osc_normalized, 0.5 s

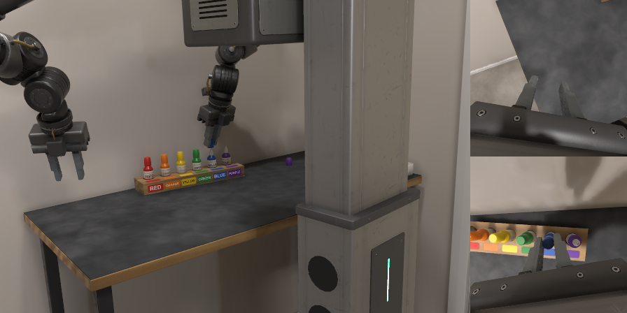R 582 -242 116, 36 2 -93, 6 -100 0, 18. L 450 274 148, 29 -24 -93, -63 -78 0, 38. Base. Camera -593 719 425, 72 -65 -23, -68 -74 -4

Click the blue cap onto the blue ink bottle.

[-0.008, 0.002, -0.047, 0.000, 0.000, 0.000, 0.99, 0.000, 0.000, 0.000, 0.000, 0.000, 0.000, 0.31, 0.000, 0.000, 0.000]
